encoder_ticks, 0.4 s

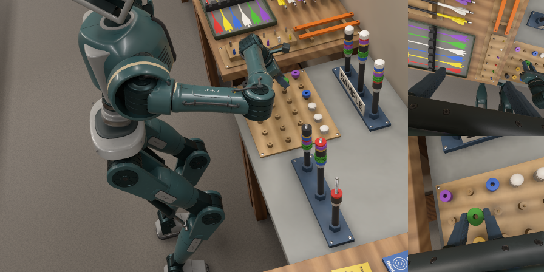R joints 77 17 -94 98 -132 80 87, 501 -4 848, 47 2 -88, 0 -100 -2, 29. L joints 136 38 -123 69 -57 102 -156, 508 303 1176, 0 0 -100, 0 -100 0, 110. Torso joints 362. Base. Camera 139 -1327 2049, 3 70 -72, 97 -20 -16
2924,2242,975,3167,547,2957,3037,29,3598,2480,650,2835,1399,3203,274,110,362,0,0,2048

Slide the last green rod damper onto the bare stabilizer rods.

2996,2430,1011,3324,623,2980,2975,26,3599,2479,650,2833,1399,3205,273,110,361,0,0,2048
